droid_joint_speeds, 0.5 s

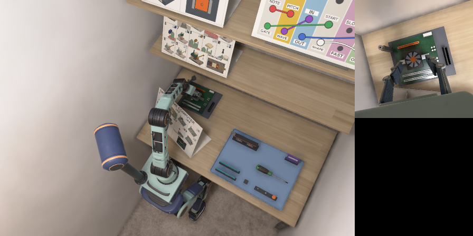R joints -13 25 4 100 -13 36 26, 598 133 109, 34 0 -94, -1 -100 0, 76. Torso joints 261. Base. Camera -117 -563 1800, 26 37 -89, 52 -83 -19

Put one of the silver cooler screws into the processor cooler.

[0.28, -0.39, 0.01, 0.13, 0.26, 0.26, -0.26, 0.45, 0.000, 0.000, 0.000, 0.000]
